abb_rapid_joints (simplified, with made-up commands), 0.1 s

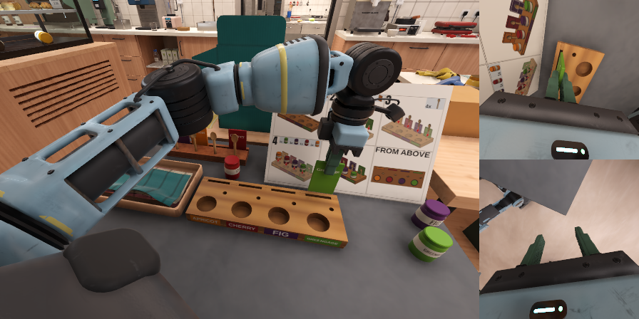R joints -7 105 65 133 113 -98 -9, 358 -330 165, 1 0 -100, 91 -41 1, 60. L joints 134 21 -88 73 97 -98 -9, 608 120 129, -1 0 -100, -88 -48 1, 5. Torso joints 285. Base. Head 40 38. Camera 217 56 418, 60 51 -62, 64 -77 0
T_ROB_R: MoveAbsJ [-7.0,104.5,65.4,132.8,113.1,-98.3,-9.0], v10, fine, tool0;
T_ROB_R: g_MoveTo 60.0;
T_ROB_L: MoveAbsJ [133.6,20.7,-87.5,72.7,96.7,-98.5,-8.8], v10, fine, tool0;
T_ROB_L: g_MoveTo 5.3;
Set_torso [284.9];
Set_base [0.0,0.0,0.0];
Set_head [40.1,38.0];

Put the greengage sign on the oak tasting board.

T_ROB_L: MoveAbsJ [132.7,21.1,-87.6,73.4,96.0,-97.7,-8.5], v80, fine, tool0;
T_ROB_L: g_MoveTo 0.3;
